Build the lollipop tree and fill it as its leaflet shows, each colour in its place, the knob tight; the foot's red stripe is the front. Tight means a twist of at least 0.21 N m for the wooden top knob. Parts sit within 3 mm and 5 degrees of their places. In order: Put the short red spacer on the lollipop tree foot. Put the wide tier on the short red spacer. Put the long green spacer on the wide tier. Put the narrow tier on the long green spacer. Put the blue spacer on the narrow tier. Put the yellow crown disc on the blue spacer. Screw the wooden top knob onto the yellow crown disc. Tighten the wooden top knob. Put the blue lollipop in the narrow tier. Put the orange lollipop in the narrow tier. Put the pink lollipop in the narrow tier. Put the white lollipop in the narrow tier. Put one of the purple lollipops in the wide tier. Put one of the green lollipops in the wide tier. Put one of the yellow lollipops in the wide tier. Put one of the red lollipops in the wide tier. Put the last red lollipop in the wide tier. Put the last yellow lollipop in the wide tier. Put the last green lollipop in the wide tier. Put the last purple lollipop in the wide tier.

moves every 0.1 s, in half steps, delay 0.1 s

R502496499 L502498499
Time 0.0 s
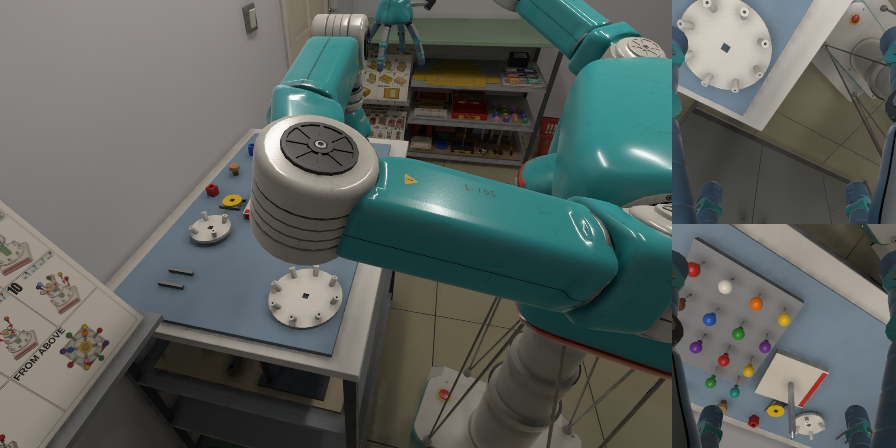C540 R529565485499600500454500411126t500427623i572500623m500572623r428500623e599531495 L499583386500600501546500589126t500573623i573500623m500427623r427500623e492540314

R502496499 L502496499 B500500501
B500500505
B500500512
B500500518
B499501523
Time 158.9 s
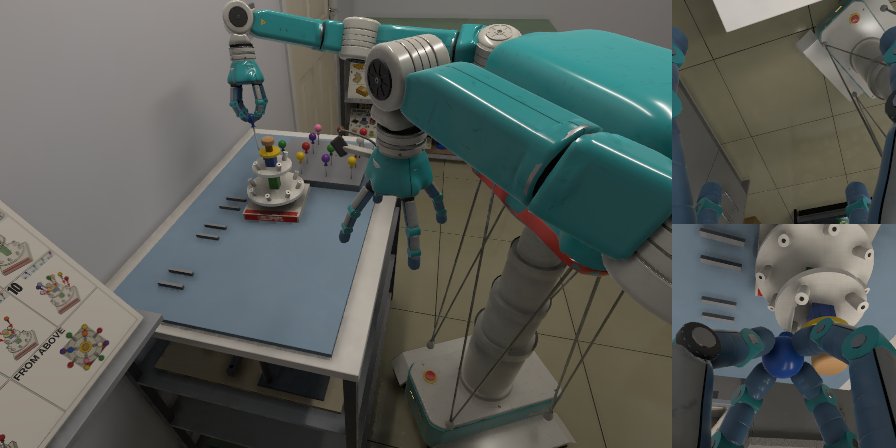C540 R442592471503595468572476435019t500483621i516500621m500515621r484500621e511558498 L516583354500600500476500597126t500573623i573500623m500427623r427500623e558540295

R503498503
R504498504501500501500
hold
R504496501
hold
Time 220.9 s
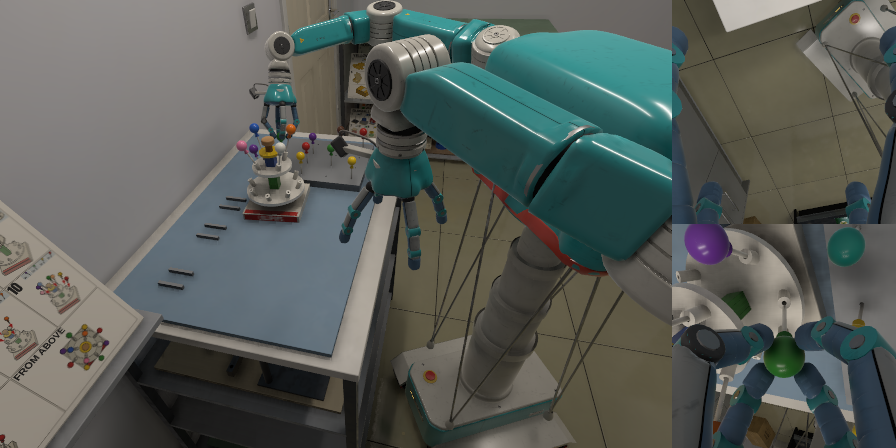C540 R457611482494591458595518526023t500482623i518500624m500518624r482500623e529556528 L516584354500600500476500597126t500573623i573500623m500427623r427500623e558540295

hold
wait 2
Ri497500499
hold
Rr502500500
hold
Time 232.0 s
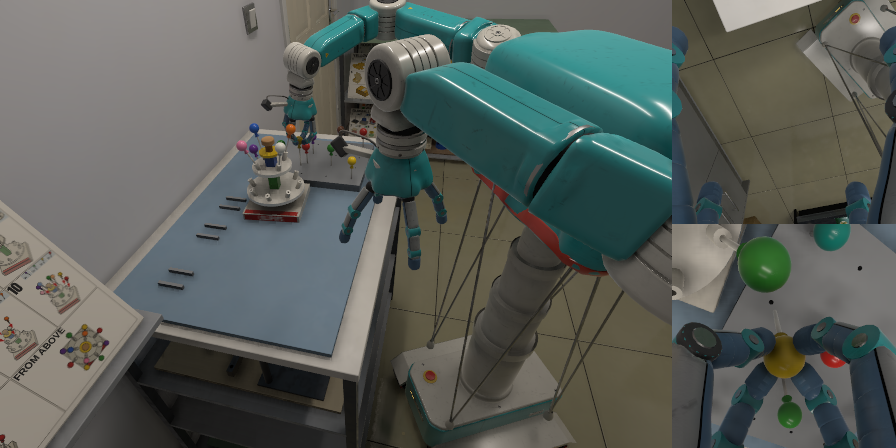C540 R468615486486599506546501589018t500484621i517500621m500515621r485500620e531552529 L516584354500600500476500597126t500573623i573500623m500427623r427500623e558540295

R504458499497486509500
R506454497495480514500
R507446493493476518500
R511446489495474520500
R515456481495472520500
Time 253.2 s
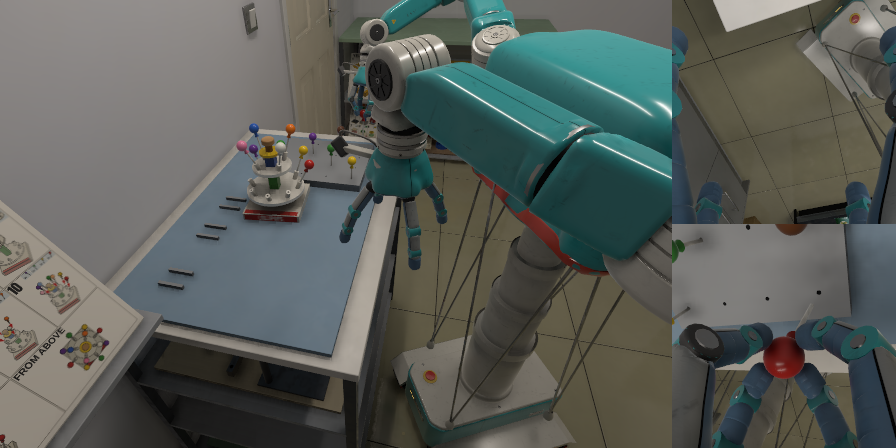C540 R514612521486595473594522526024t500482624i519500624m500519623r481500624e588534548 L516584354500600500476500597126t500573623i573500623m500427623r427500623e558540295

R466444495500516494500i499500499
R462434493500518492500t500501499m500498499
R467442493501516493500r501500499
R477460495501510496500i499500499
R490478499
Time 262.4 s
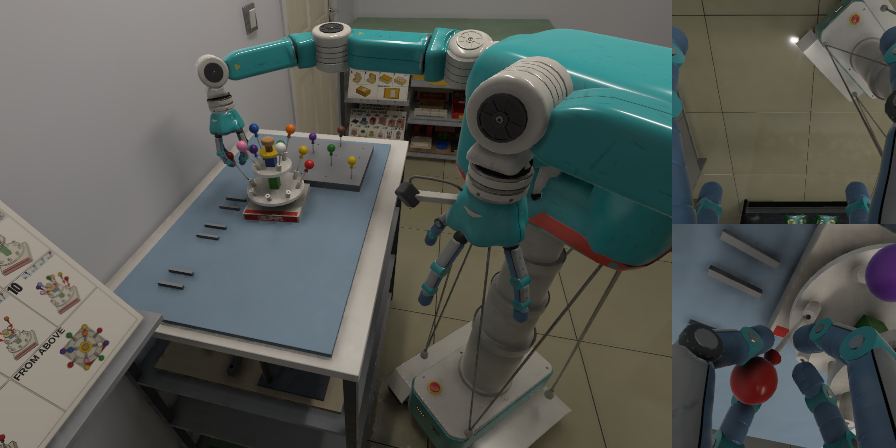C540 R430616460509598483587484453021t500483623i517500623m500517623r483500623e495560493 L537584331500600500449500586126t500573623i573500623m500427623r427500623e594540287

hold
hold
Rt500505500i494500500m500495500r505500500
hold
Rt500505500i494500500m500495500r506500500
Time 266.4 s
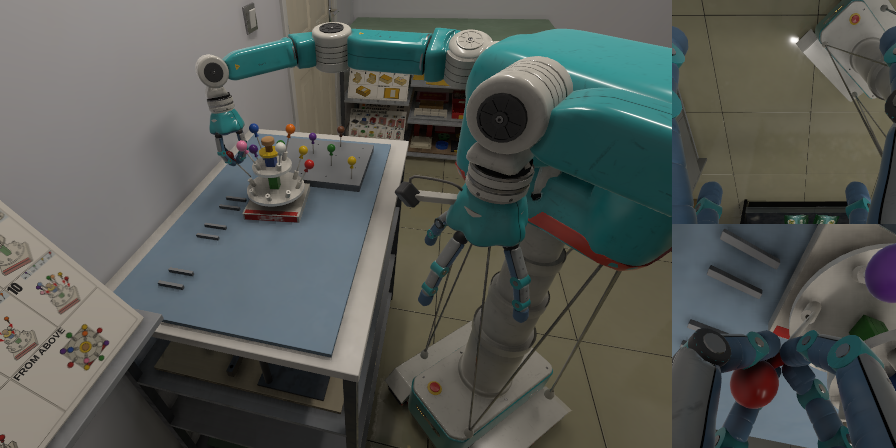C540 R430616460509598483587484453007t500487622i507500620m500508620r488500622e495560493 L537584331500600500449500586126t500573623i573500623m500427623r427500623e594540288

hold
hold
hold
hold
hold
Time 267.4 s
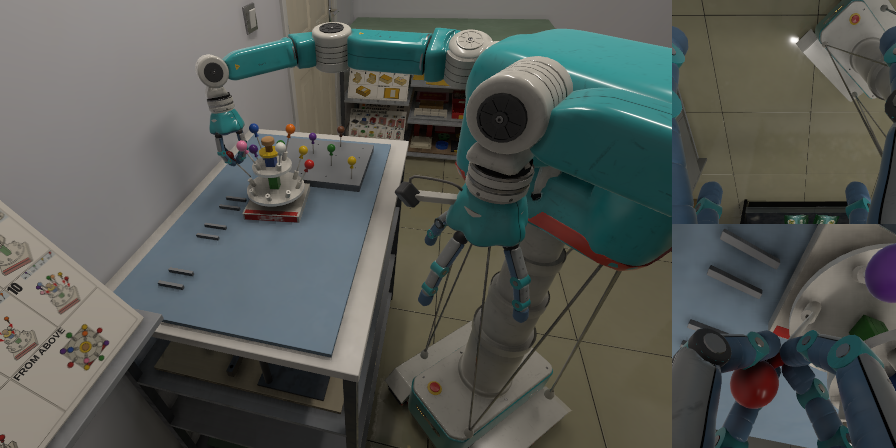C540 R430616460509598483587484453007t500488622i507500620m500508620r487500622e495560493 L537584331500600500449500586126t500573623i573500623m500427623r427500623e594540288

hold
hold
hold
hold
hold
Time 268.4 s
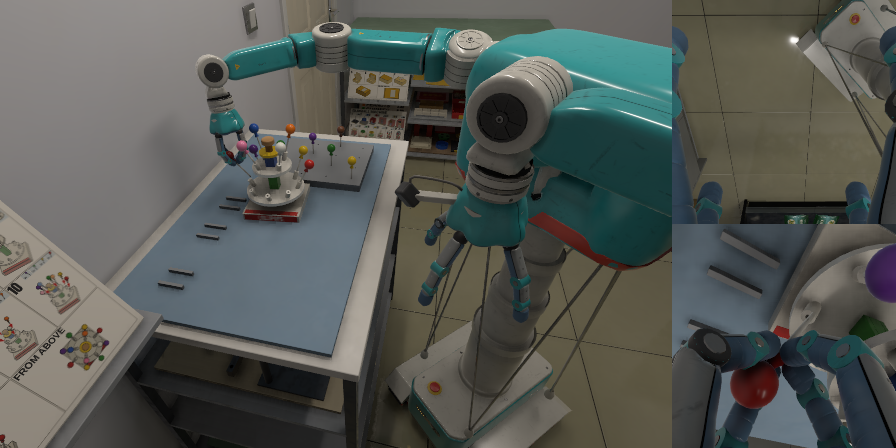C540 R430616460509598483587484453007t500488622i507500620m500508620r487500622e495560493 L537584331500600500449500586126t500573623i573500623m500427623r427500623e594540288

Rr508499497
hold
Rr508499496
hold
hold
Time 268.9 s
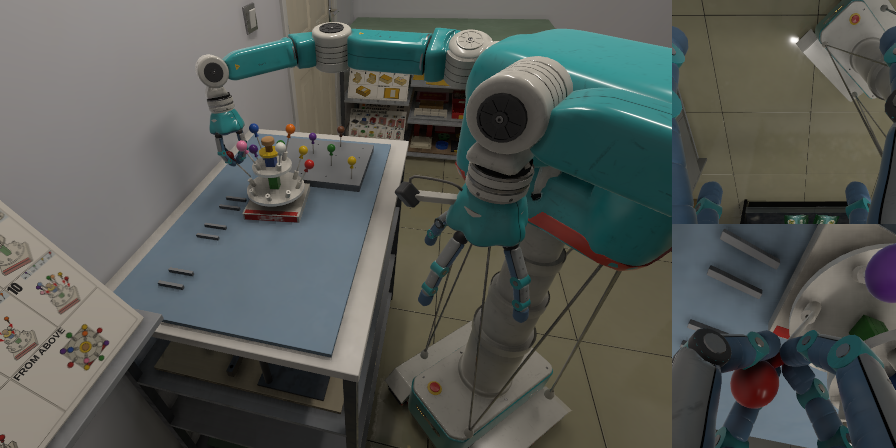C540 R430616460509598483587484453007t500488622i507500620m500508620r488500623e495560493 L537584331500600500449500586126t500573623i573500623m500427623r427500623e594540288

Rr507499497
Rr507499497
Rr507499497
Rr508499496
Rr508499496
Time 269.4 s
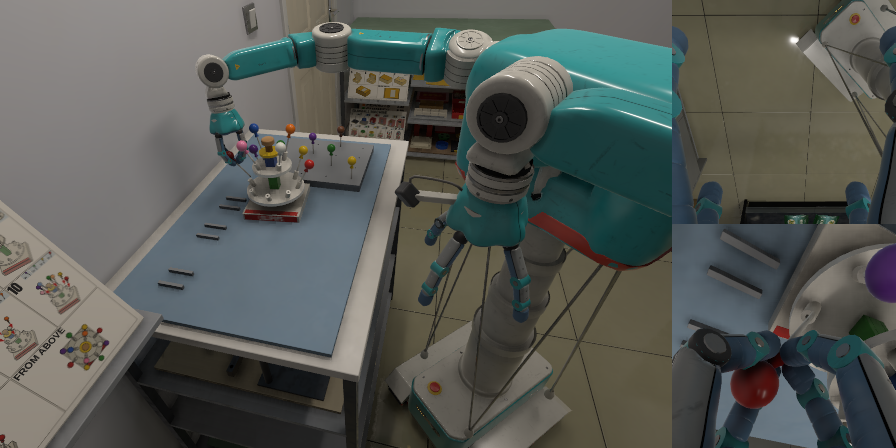C540 R430616460509598483587484453007t500488622i507500620m500508620r488500623e495560493 L537584331500600500449500586126t500573623i573500623m500427623r427500623e594540288

Rr508499496
Rr508499496
Rr508499496
Rr508499496
Rr508499497
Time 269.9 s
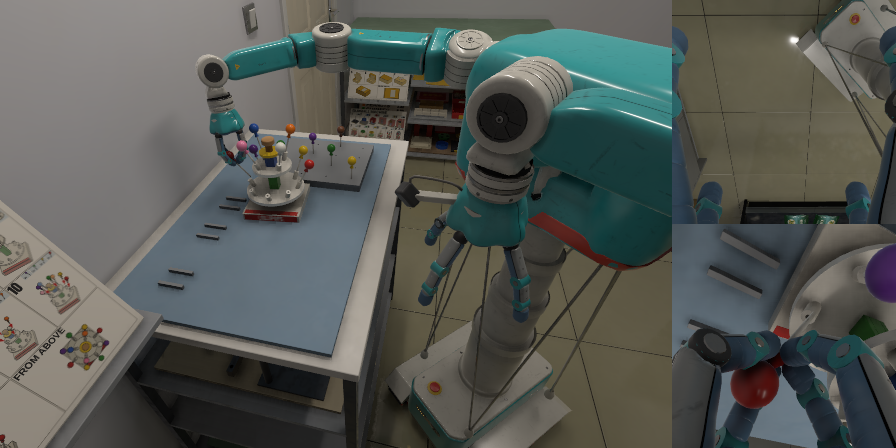C540 R430616460509598483587484453007t500488622i507500620m500508620r488500622e495560493 L537584331500600500449500586126t500573623i573500623m500427623r427500623e594540288

Rr508499497
Rr508499496
Rr508499496
Rr508498496
Rr507498496
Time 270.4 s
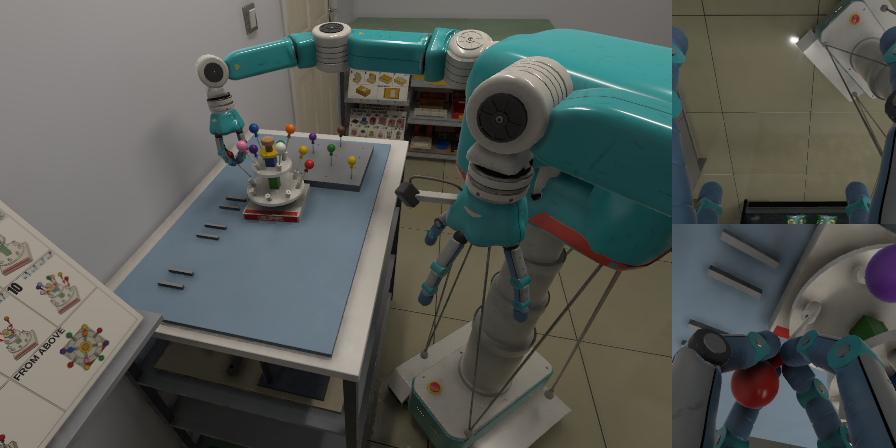C540 R430616460509598483587484453007t500488622i507500620m500508620r488500623e495560493 L537584331500600500449500586126t500573623i573500623m500427623r427500623e594540288

Rr508498496
Rr508498496
Rr508498496
Rr508498496
Rr508498496
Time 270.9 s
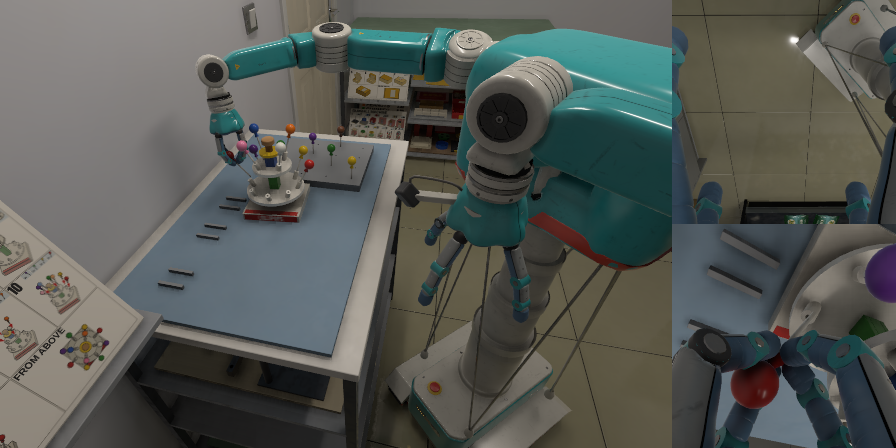C540 R430616460509598483587484453007t500488622i507500620m500508620r488500622e495560493 L537584331500600500449500586126t500573623i573500623m500427623r427500623e594540288

Rr508498496
Rr508498496
Rr508498496
Rr508498496
Rr508498496
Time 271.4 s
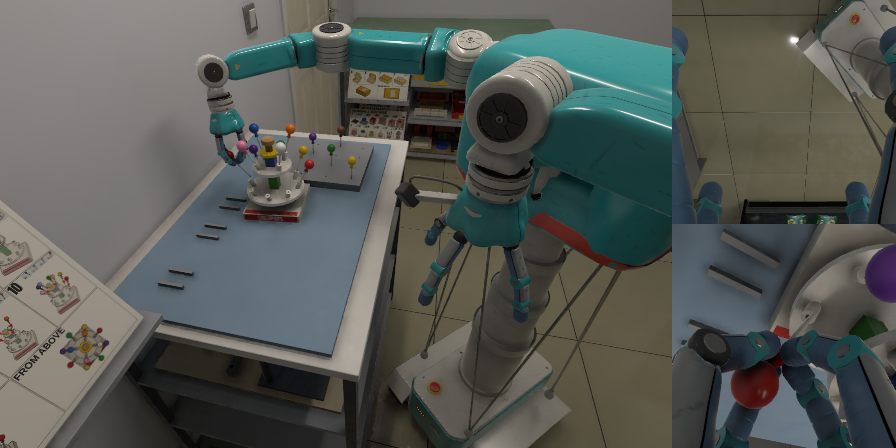C540 R430616460509598483587484453007t500488622i507500620m500508620r488500622e495560493 L537584331500600500449500586126t500573623i573500623m500427623r427500623e594540288

Rr508498496
Rr508498496
Rr508498496
Rr508498496
Rr508498496
Rr508498496
Rr508498496
Rr508498496
Rr508498496
Rr508498496
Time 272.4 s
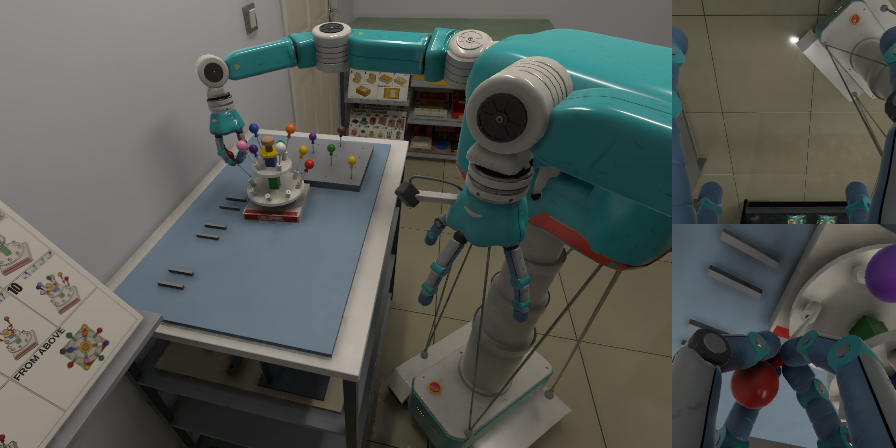C540 R430616460509598483587484453007t500488622i507500620m500508620r488500622e495560493 L537584331500600500449500586126t500573623i573500623m500427623r427500623e594540288

Rr508498496
Rr508498496
R496486500r508498496
R488472500r508498496
R486460499500498500500r508498496
R490450499497494504500r507498496
R496436500497488506500r507498496
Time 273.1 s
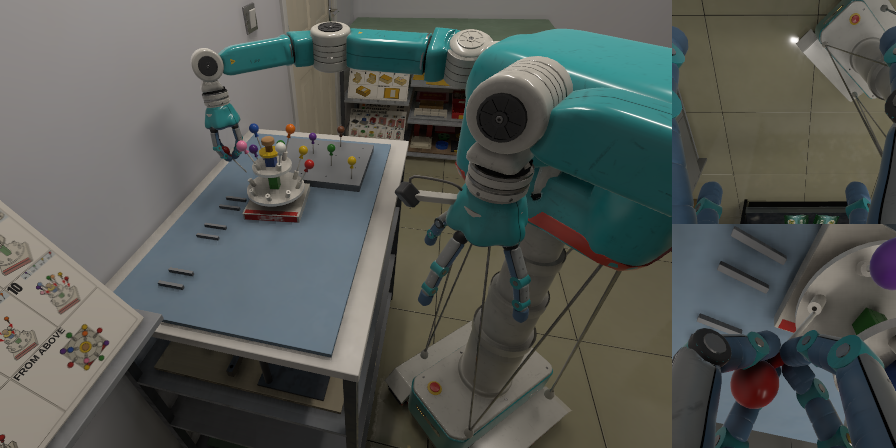C540 R428610460509598483588484454007t500488622i507500620m500508620r488500622e493557489 L537584331500600500449500586126t500573623i573500623m500427623r427500623e594540288

R499420503493482508500r507498497
R503412505491478509500r508498497
R508412510492476511500r508498497
R515422524492474511500r508498496
R527434545491472512500r508498496
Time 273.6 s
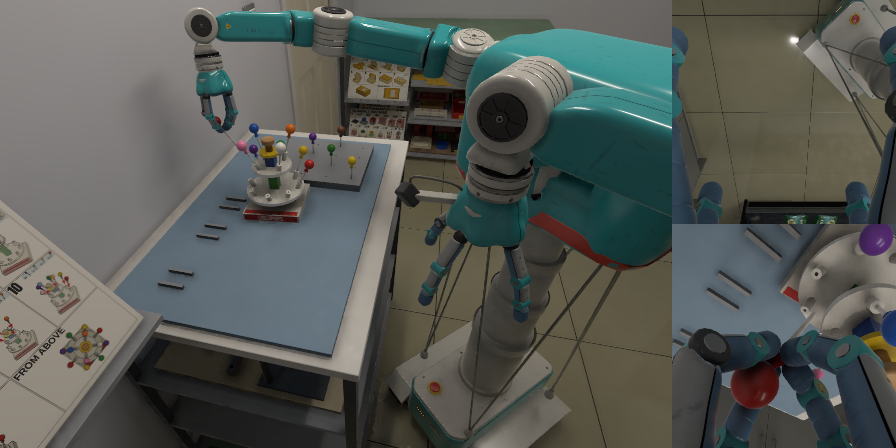C540 R428591461504598479595490470007t500488622i507500620m500508620r488500623e495550491 L537584331500600500449500586126t500573623i573500623m500427623r427500623e594540288

R535452560489472513500r508498496
R541474571491474512500r507498496
R543490575491476512500r507498496
R543500575490476510500r507498496
R543510575491476509500r507498497
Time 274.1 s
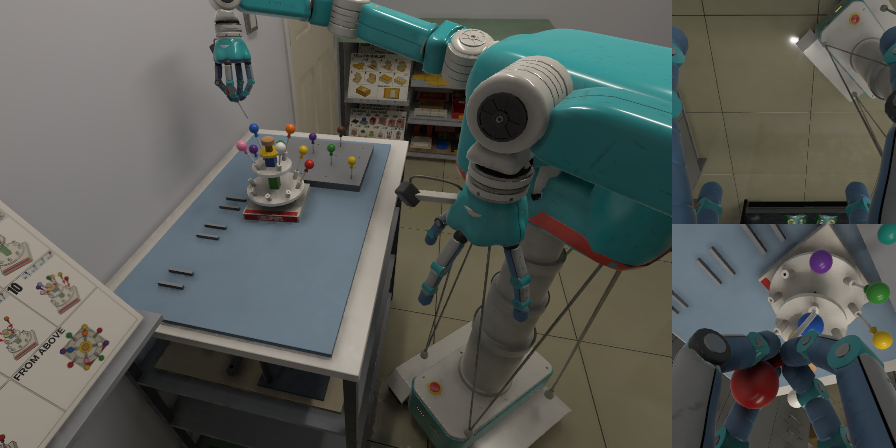C540 R437581476499596470600500496007t500488622i507500620m500508620r488500622e506545511 L537584331500600500449500586126t500573623i573500623m500427623r427500623e594540288

R541524571492474511500r507498497
R537540564491474512500r507498497
R531554553490474510500r508498497
R524566544490476510500r508498497
R519574535492478511500r508498496
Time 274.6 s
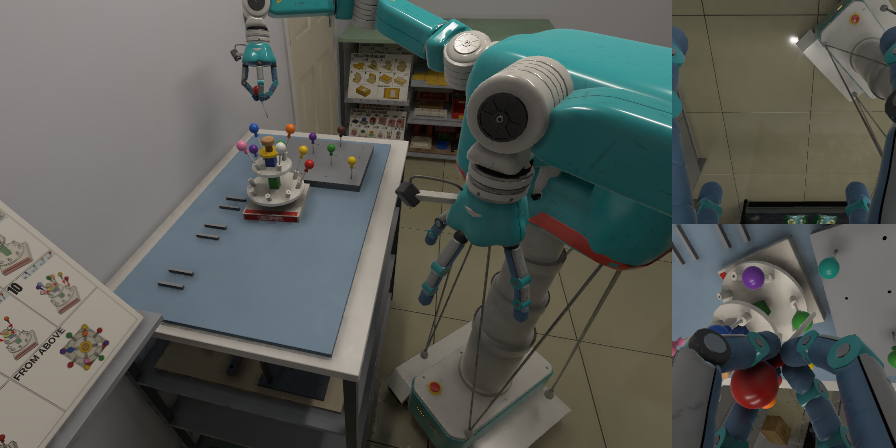C540 R447590494497592462597511519007t500488622i507500620m500508620r488500622e520544526 L537584331500600500449500586126t500573623i573500623m500427623r427500623e594540288

R517576532492478511500r508498496
R518576529491478509500r508498496
R515576528492478511500r507498496
R514576526492478511500r507498496
R514566522495482507500r507498496
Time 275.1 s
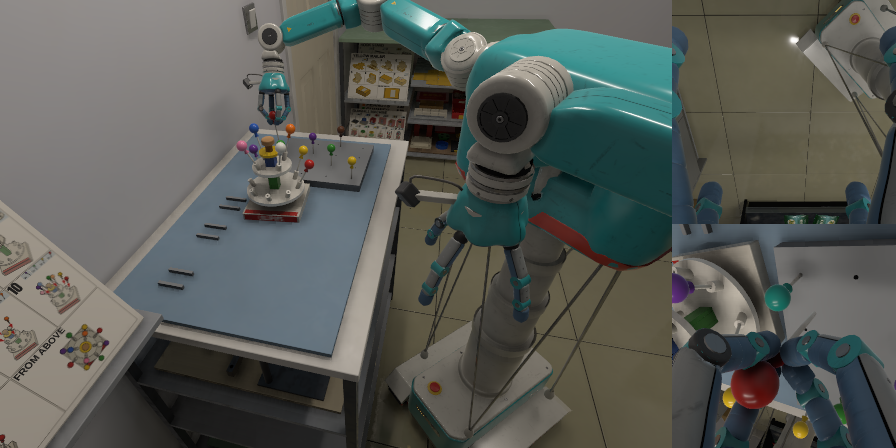C540 R451612502497589454590523538007t500488622i507500620m500508620r488500622e523546530 L537584331500600500449500586126t500573623i573500623m500427623r427500623e594540288

R511550517497488506500r507498497
R506538511497492504500r507498497
R503532505r507498497
R501524502r508498496
Rr508498496
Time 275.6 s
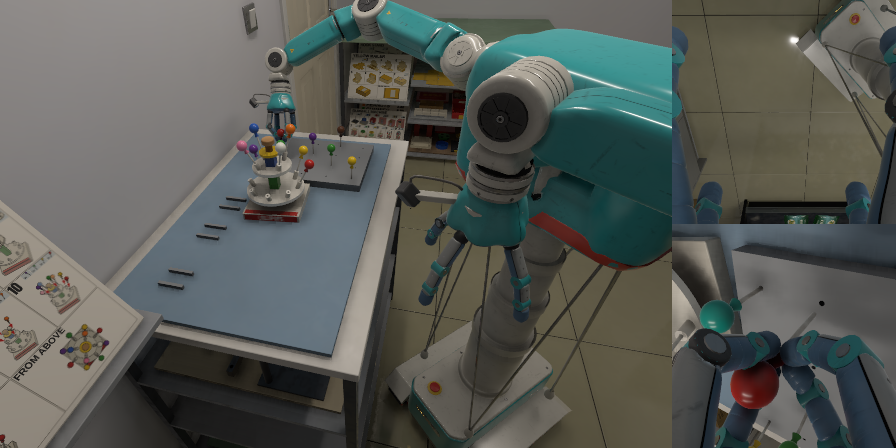C540 R454627506498587451584528546007t500488622i507500620m500508620r488500622e521551529 L537584331500600500449500586126t500573623i573500623m500427623r427500623e594540288

R502498499r508498496
Rr508498497 L503496501
Rr507498497
Rr507498497
Rr508497496
Rr508497496
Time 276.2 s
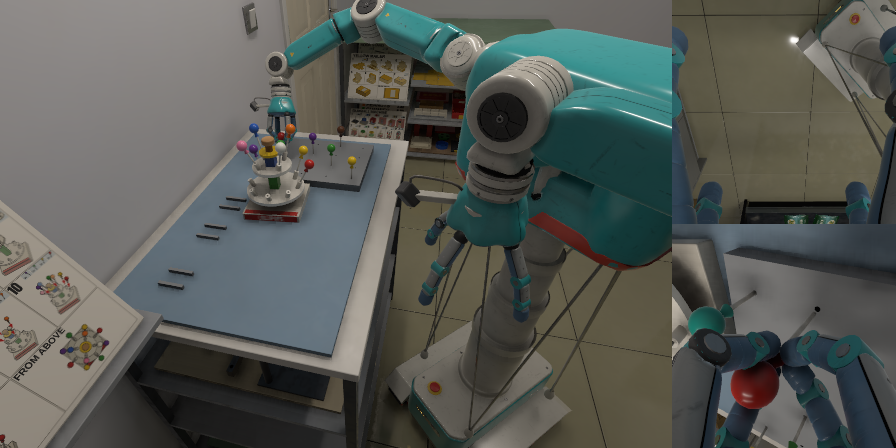C540 R454628506498587451584528546007t500488622i507500620m500508620r488500623e521552529 L537584331500600500449500586126t500573623i573500623m500427623r427500623e594540287

Rr508497496
Rr507497496
Rr507497496
R501498502r507497497
R503504501501500502500r507497497
R503510501r507497497
R501512502r508497496
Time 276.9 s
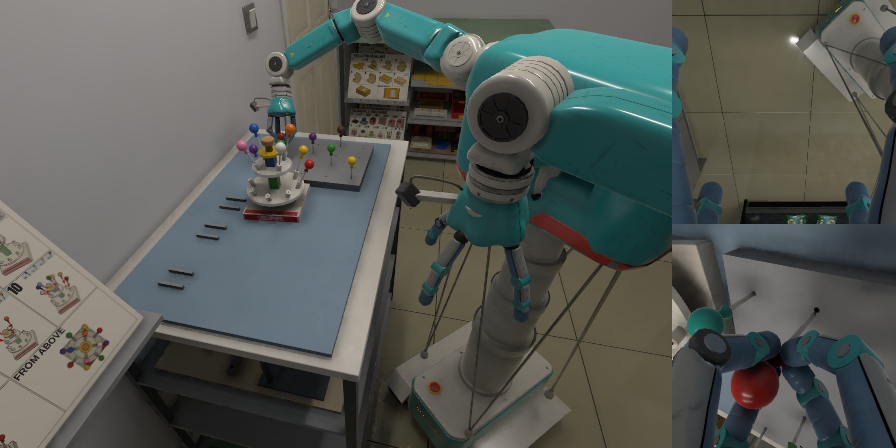C540 R454629506498587451584528546007t500488622i507500620m500508620r488500622e521552529 L537584331500600500449500586126t500573623i573500623m500427623r427500623e594540287

R500510500r508497497
R502506499t501504498i496500498m500496498r507497497
Rt501501500i499501501m500500501r501497500
Ri498501500r500498500
Rt501501500i499500500r501498500
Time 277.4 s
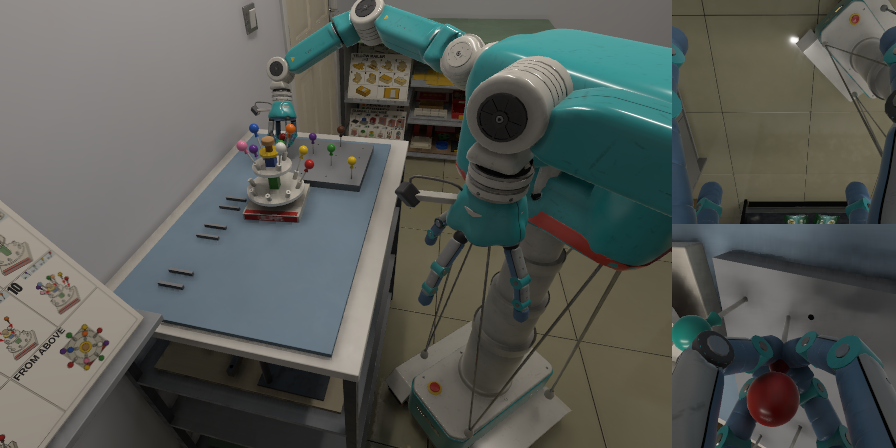C540 R454632506497587451584528546003t500491621i506500620m500507620r491500621e521553529 L537584331500600500449500586126t500573623i573500623m500427623r427500623e594540287

Rt501502499i498500499m500498499r502498499
Rr502498499
Rr502498499
Ri497500499r503498499
Rr503498499
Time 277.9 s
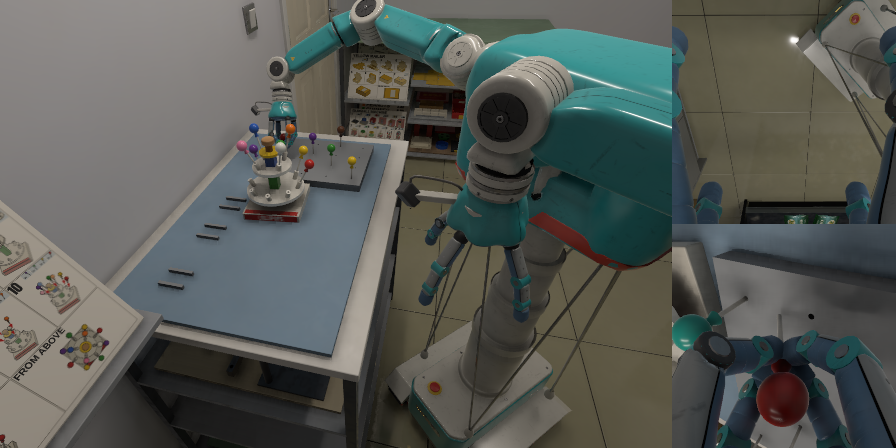C540 R454632506497587451584528546004t500491621i507500621m500508621r491500622e521553529 L537584331500600500449500586126t500573623i573500623m500427623r427500623e594540287

Rt501502500m500497499r503498499
Rm500496498r503498498
Ri496500498r503498498
Rt501503499r504498498
Ri495500498m500495498r504498499
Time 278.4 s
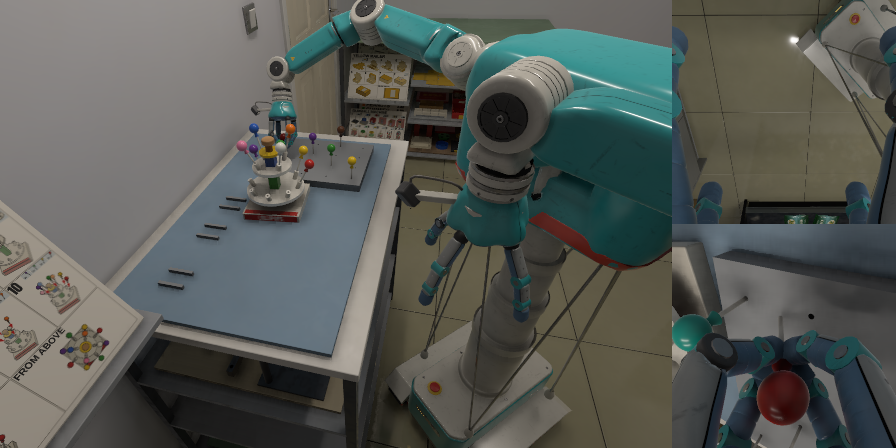C540 R454632506497587451584528546003t500492621i507500621m500508621r491500621e521553529 L537584331500600500449500586126t500573623i573500623m500427623r427500623e594540287

Rt501502499i495500498m499497499r505497498
Rt501502499r505497498
Rt501502499r504497498
Rt501500500i497500498m499499499r502497499
Ri498500499m499500500r501498500
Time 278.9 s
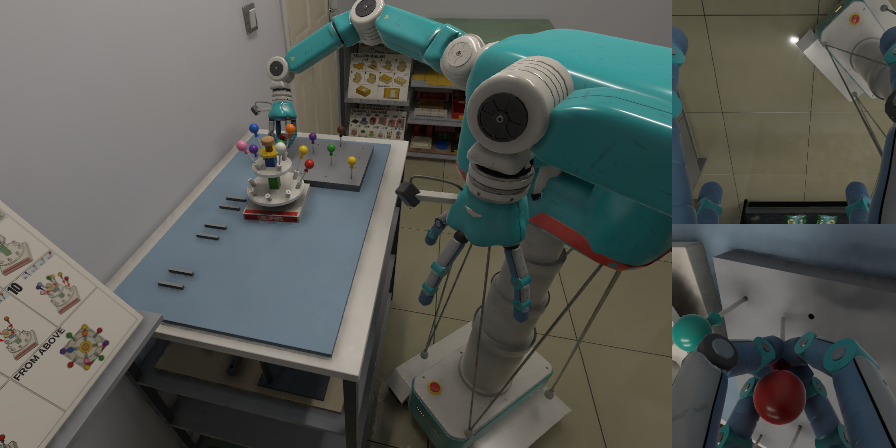C540 R454632506497587451584528546002t500492622i506500621m500507621r492500622e521553529 L537584331500600500449500586126t500573623i573500623m500427623r427500623e594540287

Rt500499500m499500500r501498500
Ri499500499m499500500r501498500
Ri498500499r501498500
Rt500501499i499500499r503500498
hold
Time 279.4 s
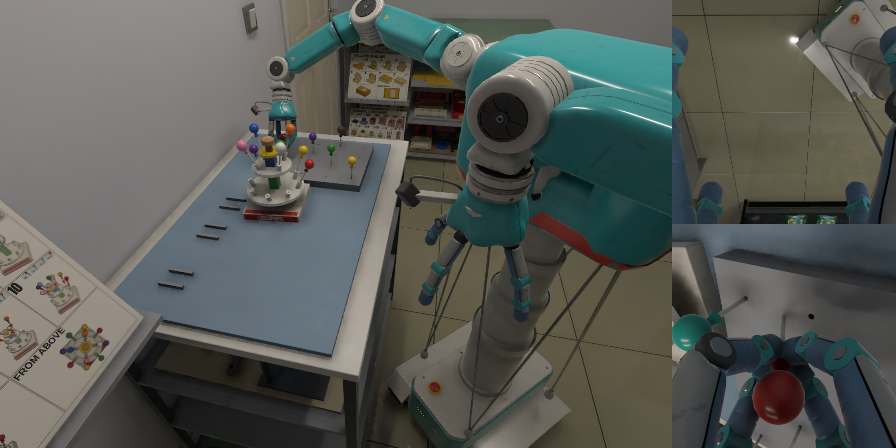C540 R454632506497587451584528546004t500491622i506500621m500508621r491500623e521553529 L537584331500600500449500586126t500573623i573500623m500427623r427500623e594540287

Rt500502500i498500499m500497499r504500498
Rt500502499i496500498m500496498r505500497
hold
Rt500502499r504500498
Rm500498499
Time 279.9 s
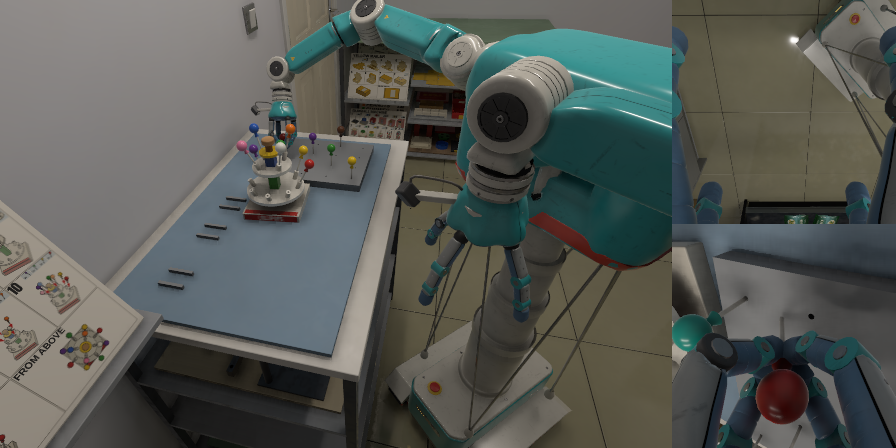C540 R454632506497587451584528546002t500492621i506500621m500507621r492500621e521553529 L537584331500600500449500586126t500573623i573500623m500427623r427500623e594540287

Ri496500498r504500498
Rt500503499m500497499r505500498
hold
Rt500502499m500498499r504500498
Rt500501499i497500499m500499499r503500498
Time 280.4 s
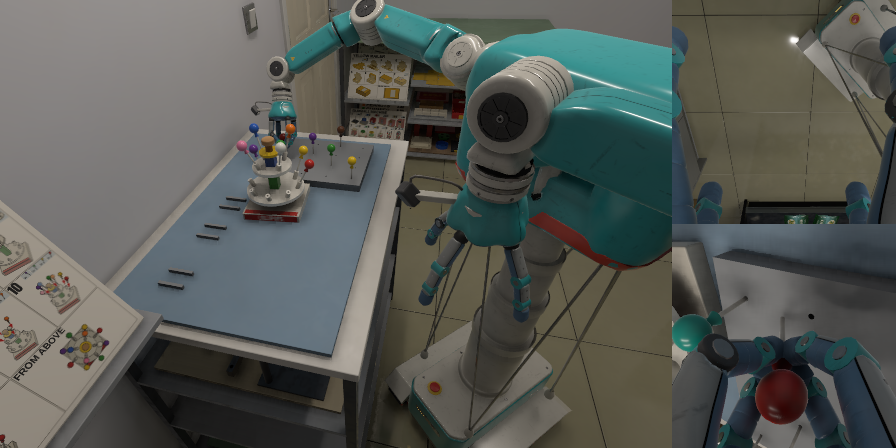C540 R454632506497587451584528546001t500492622i506500621m500507621r492500622e521553529 L537584331500600500449500586126t500573623i573500623m500427623r427500623e594540287

Ri498500500m500501500r502500499
Ri499500500
Rt500501500i498500499
Rm500499500
Rm500498499
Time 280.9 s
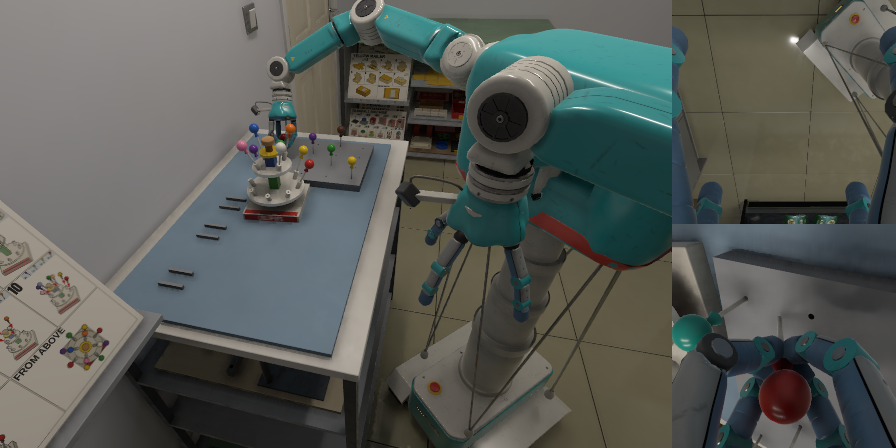C540 R454632506497587451584528546003t500492622i507500622m500508621r492500622e521553529 L537584331500600500449500586126t500573623i573500623m500427623r427500623e594540287

Ri499500500m500499500r501500500
Rt500500499m500501500
Rt500499500i500499500r500499500
Rm500502501
Rm500500501
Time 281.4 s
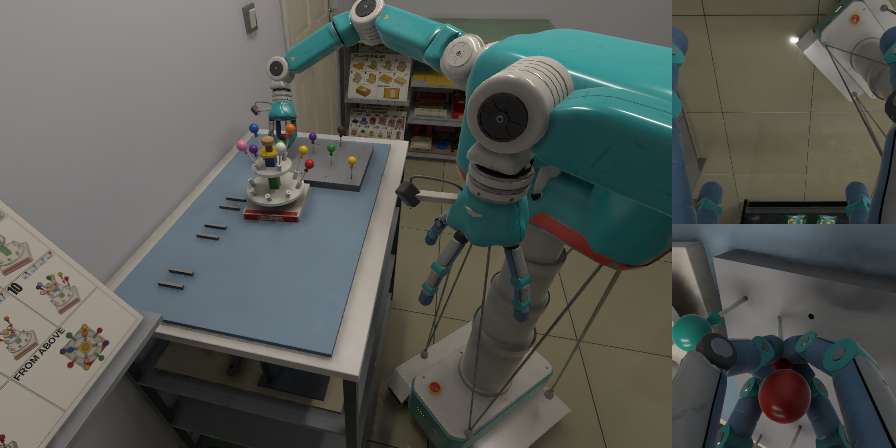C540 R454632506497587451584528546004t500491622i507500622m500508622r491500622e521553529 L537584331500600500449500586126t500573623i573500623m500427623r427500623e594540287

Rt500501500i498500499m500497499r503500498
hold
hold
Ri499500499m500499499r502500499
Rr501500500
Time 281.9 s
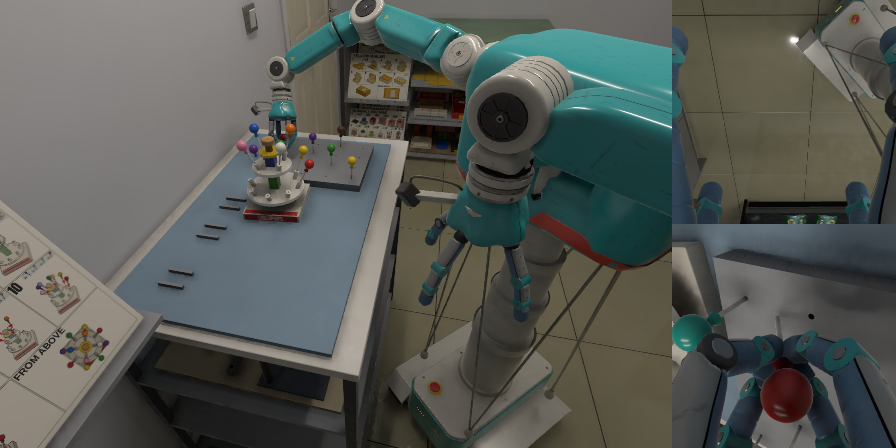C540 R454632506497587451584528546004t500491622i507500622m500508622r492500622e521553529 L537584331500600500449500586126t500573623i573500623m500427623r427500623e594540287

Rt500499500i501500500m500501500
Rr500500501
hold
Rt500501500i498500499m500498499r502500499
Rt500503499i496500498m500495498r505500497
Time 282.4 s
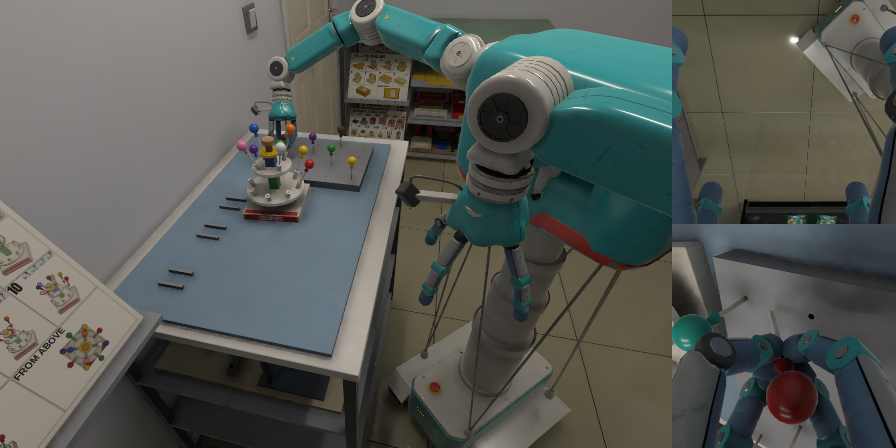C540 R454632506497587451584528546006t500490622i508500622m500509622r491500623e521553529 L537584331500600500449500586126t500573623i573500623m500427623r427500623e594540287

hold
Ri497500499m500497499r503500499
Rt500500501i498500499m500501500r501500499
Ri499500500m500502501r500500499
Rt500499500r499500500
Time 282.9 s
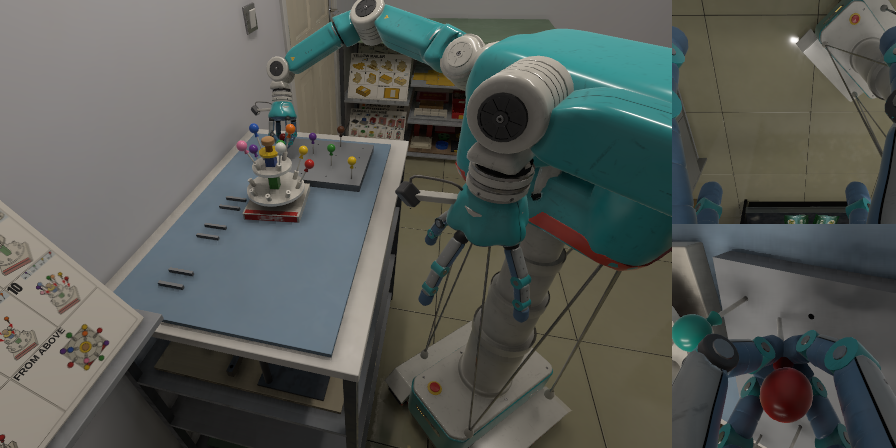C540 R454632506497587451584528546003t500491622i507500622m500507621r492500622e521553529 L537584331500600500449500586126t500573623i573500623m500427623r427500623e594540287

Ri500500501
hold
hold
Ri501500499
hold
